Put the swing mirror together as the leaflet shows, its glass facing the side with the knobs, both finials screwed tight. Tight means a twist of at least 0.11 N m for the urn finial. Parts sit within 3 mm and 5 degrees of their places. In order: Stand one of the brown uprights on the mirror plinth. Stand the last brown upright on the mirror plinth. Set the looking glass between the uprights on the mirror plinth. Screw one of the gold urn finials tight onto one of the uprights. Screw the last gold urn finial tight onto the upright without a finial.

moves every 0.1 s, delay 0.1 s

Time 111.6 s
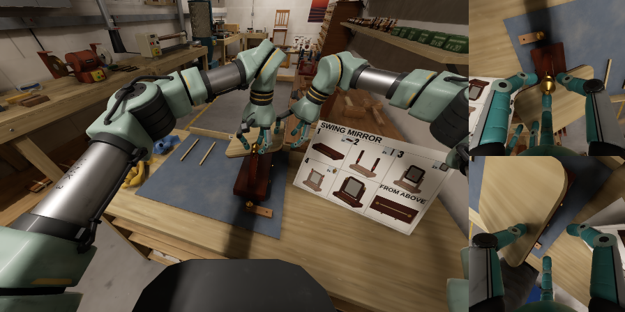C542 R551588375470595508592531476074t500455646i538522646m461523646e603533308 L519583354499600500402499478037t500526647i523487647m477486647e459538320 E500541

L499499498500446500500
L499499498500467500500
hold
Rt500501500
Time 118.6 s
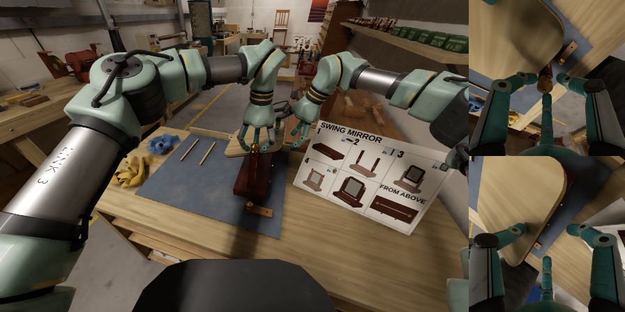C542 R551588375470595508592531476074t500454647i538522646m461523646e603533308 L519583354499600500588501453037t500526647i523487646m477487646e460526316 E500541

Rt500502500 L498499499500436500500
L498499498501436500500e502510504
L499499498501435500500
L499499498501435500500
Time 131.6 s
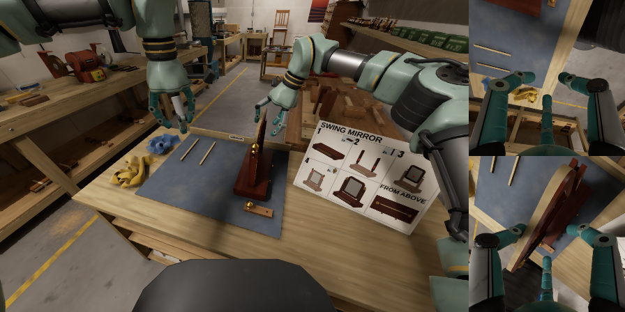C542 R532578380470595508592531475073t500456647i538522646m461523646e585527314 L460556342500600500556500417044t500530646i526485647m474485647e406507294 E500541

R496468490501498500500 L433499492500472501500
R499463479501496499500 L438499493500474500500
R500463466502493498500 L448499493500478500500
R500467453503490497500 L462499495500484500500
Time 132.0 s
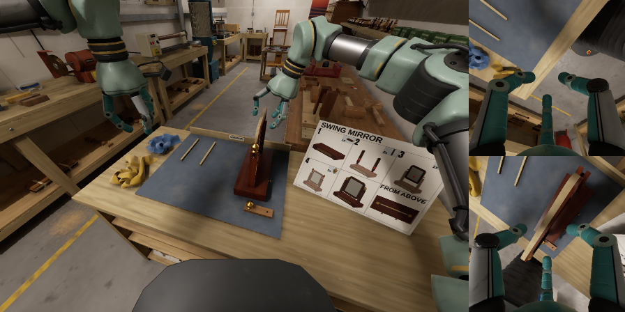C542 R531567377471595508593530478073t500456647i538522646m461523646e586520311 L437556340500600500580500441044t500530646i526485647m474485647e392510284 E500541

R498472444504484496500 L477498496500490501500
R496479440505476494500 L490498498
R492485439505467491500 L498498499500498501500
R487491440506459489500
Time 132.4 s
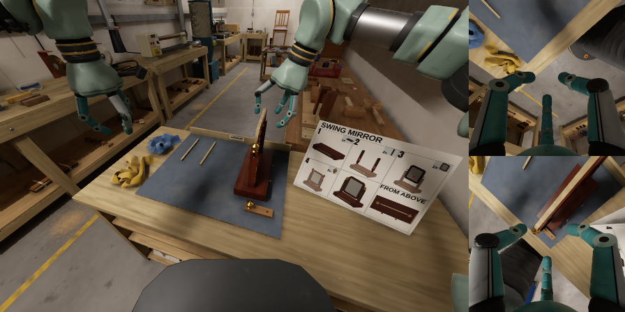C542 R530558358474596508597526500073t500456647i538522646m461523646e595513304 L429556339500600500587500451044t500530646i526485647m474485647e389510282 E500541

R483495441506452488500
R481498443506448487500
R481502445504448488500
R482507451503451489500
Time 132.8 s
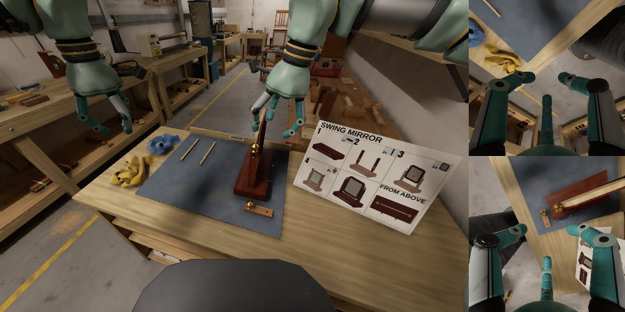C542 R525557340484599505587512548073t500456647i538522646m461523646e594508301 L429556339500600500587500451044t500530646i526485647m474485647e389510282 E500541

R485518461501459491500
R489531476500469493500
R493546490499479495500 L501499499
R496557502499486497500
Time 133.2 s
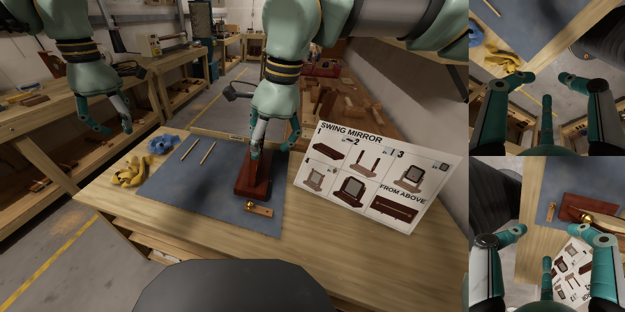C542 R520562326495600502552501586073t500456647i538522646m461523646e590506302 L429556339500600500587500451044t500530646i526485647m474485647e389510283 E500541

R498564509499491499500
R498566511500493500500
R499567511500494499500
R498566511500494499500
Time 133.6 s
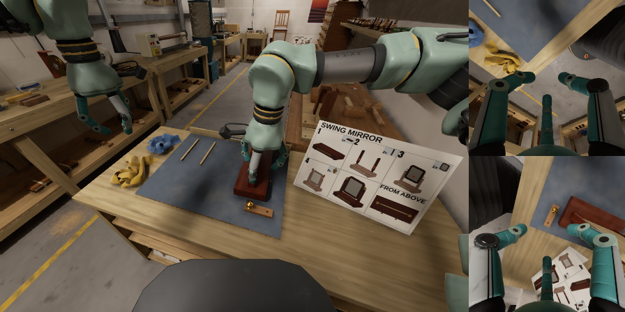C542 R518587329497600500538501593073t500456647i538522646m461523646e587520311 L429556339500600500587500451044t500530646i526485647m474485647e389510282 E500541

R498567511500494499500
R498567511500494499500
R499565511501494499500
R499560511501494499500
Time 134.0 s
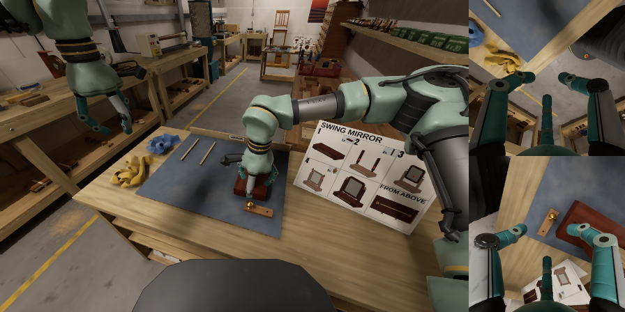C542 R517611333499600500531501595073t500456647i538522646m461523646e583535317 L429556339500600500587500451044t500530646i526485647m474485647e389510282 E500541

R499550509501495500500
R499537506500496500500
R500523503
R500511501
